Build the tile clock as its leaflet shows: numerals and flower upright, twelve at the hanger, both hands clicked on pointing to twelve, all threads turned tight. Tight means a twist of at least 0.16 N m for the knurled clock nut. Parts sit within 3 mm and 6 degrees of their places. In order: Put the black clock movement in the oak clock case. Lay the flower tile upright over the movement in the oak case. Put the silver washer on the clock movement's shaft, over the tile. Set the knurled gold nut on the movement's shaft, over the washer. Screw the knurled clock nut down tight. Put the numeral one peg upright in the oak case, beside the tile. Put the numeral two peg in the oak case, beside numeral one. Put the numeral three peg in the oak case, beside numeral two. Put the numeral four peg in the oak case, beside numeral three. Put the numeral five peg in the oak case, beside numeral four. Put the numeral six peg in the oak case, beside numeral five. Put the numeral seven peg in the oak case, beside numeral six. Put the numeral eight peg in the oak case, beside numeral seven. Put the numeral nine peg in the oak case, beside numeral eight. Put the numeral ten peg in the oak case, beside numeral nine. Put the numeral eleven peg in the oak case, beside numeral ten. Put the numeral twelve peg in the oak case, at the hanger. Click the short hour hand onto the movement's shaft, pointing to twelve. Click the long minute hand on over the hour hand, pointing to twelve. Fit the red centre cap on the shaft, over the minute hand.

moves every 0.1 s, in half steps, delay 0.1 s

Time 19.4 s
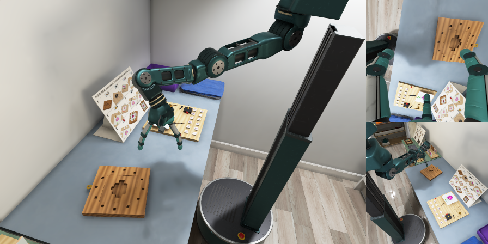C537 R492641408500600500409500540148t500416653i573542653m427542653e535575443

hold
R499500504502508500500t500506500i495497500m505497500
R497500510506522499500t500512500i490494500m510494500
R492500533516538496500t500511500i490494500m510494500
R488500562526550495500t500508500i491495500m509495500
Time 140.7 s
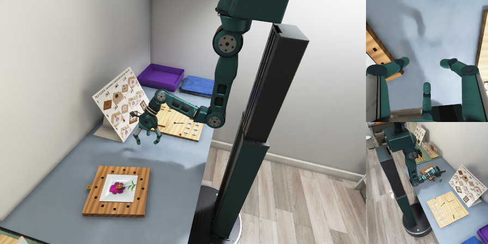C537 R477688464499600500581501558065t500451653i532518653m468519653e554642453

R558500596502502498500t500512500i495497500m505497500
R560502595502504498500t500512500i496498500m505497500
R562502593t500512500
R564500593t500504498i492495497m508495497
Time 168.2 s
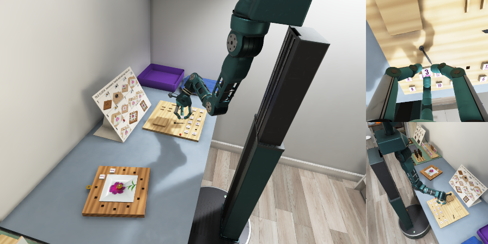C537 R514696518501600500581499559021t500479652i515509652m484509652e555641467

R426500390500494502500i493494496m508493496
R426500392500492502500i493494496m508493496
R426500392498492502500i493493496m508493496
R426500392498494502500i493493496m508493496
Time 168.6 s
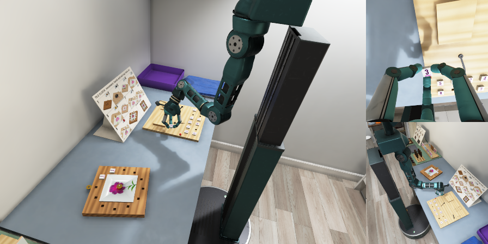C537 R498695495501600501578499563021t500479652i515509652m484509652e557642457

R426502390498494500500i493493496m508493495
R424500391498494502500i493493496m508493495
R424500393498494502500i493493496m508492495
R424500393498494502500i493493496m507493496
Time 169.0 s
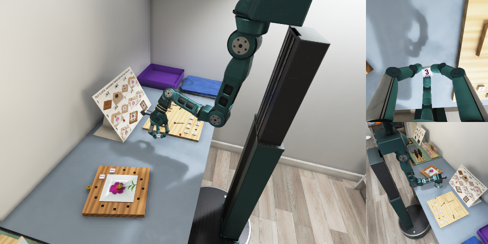C537 R481696471501600501575499567021t500479652i515509652m484509652e553642455

R424500393498494502500i493493496m507493496
R424500391498494502500i493493496m507492496
R424500391498494502500i493493496m507492496
R424500393498494500500i493493496m507492496
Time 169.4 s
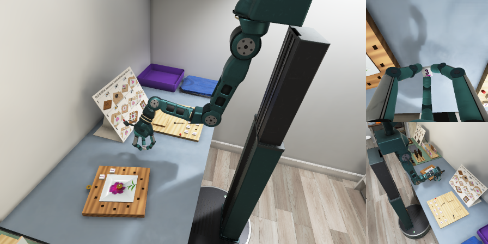C537 R465696447500600501571499570021t500479652i515509652m484509652e541640453

R429506400498494500500i493493496m507492496
R439514413498494502500t500510496i493493496m507492496
R458522441i493493496m507492496
R476526469i494493496m507492496
